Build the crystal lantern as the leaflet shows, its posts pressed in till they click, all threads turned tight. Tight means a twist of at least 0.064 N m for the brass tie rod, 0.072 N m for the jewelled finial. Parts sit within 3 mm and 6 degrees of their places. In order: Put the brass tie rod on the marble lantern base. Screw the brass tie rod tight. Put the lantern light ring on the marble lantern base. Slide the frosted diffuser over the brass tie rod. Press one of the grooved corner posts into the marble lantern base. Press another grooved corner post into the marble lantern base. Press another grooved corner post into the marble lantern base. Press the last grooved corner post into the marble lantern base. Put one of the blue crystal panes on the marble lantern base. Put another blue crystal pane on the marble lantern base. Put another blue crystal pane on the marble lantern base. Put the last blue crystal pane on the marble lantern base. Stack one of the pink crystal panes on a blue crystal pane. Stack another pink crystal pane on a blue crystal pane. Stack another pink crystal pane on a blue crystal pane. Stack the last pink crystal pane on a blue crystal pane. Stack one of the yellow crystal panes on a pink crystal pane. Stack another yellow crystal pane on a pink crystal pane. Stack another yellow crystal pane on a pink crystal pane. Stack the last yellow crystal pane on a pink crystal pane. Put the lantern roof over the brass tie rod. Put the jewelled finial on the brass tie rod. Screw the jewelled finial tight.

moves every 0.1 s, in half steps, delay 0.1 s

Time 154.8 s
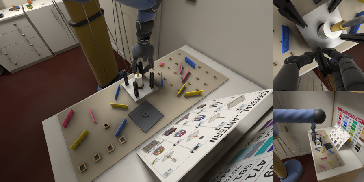C552 R500632387490599497400490499002t500486676i515519679m485500673e432490339

Rt500489501i500503499m500516504
Rt500494501i500500499m500515504
Ri500498500m500509503
hold
Rm500503501
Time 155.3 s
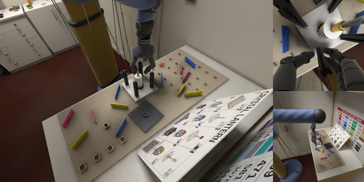C552 R500632387490599497400490499022t500476676i515523678m485519677e432489339

hold
Rt500500501
hold
Rt500498500i500502500m500503500
R497486501t500498500
R496472500i500502500e493480497
R496448500
R499428504
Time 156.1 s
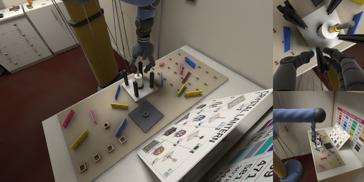C552 R499629387490599497400490499026t500475677i515524678m485524678e432487339

R499420504
R499426504
R501430503
R504434501499500502500t500504500i500495500m500496500e495458502
R510450502496502500500t500505500m500495500
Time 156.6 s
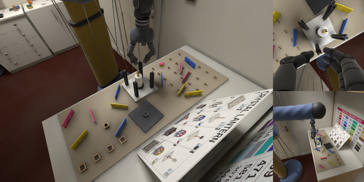C552 R499609387491600497400491499027t500475677i515524678m485524678e427477338

R521470502489502500500t500505500i500495500m500495500
R539500500480504496500t500501500i500499500m500499500
R556524499470506494500t500506498i500495498m500495498
R570544498461508491500t500502500i500498500m500498500e621534542
R580552500457510489500t500506498i500495499m500495499e636550554
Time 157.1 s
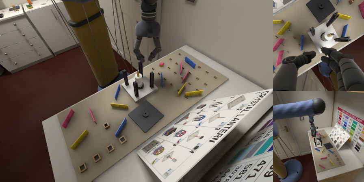C552 R509608385493598481400494504013t500482676i515517677m485518677e439472342

R578562499458510487500t500511496i500491497m500492497
R572566498460508488500t500498501i500501501m500500501
R554564500466504489500t500495502
R536556501476502490500i500505502e591518562
R517544500487502495500e567498548
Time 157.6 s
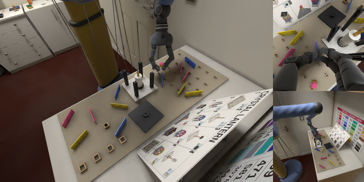C552 R527624383499587451401505511010t500483676i515516678m485516678e472485358

R508526501493500497500i500501500m500501500e541494532
R500518504e518504514
R499508502
hold
hold
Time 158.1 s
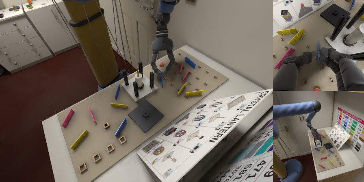C552 R529631383500585447401507511013t500482676i515517678m485517678e482484366

hold
R499508504
R499520504
R499532504
R499534502
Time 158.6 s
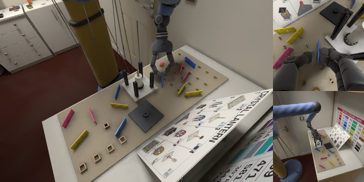C552 R529634383500585447401507511013t500482676i515517678m485517678e482486366

R499530504
R499520504
R499508504
Rt500503501i500495500m500496500
Rm500495500
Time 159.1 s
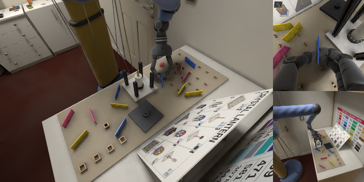C552 R529639383501585447401508511013t500482676i515517678m485517678e483491366

Rt500504500i500495500m500495500
Rt500506500i500494500m500495500
Ri500494500m500495500
Rt500506500m500495500
Rt500507499
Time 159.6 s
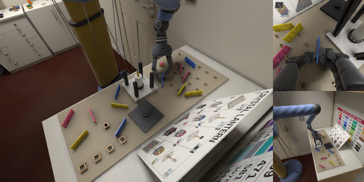C552 R529639383501584446401509511002t500485678i515509679m485510678e483491366

Rt500507497i500496498m500496498
Rt500516492i500489495m500490495
Rt500524487i500483491m500484492
Rt500524487i500482491m500484492
hold
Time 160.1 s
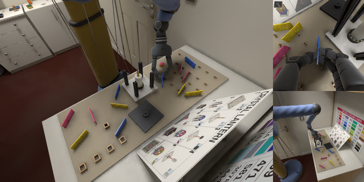C552 R529639383501585447401508511000t500487676i515507678m485507677e483491366

Rt500523488
hold
Ri500481491
R497500501
R497492501
R497480501
R499460502t500521490i500483492m500486493
R500446504t500516493i500487494m500490495
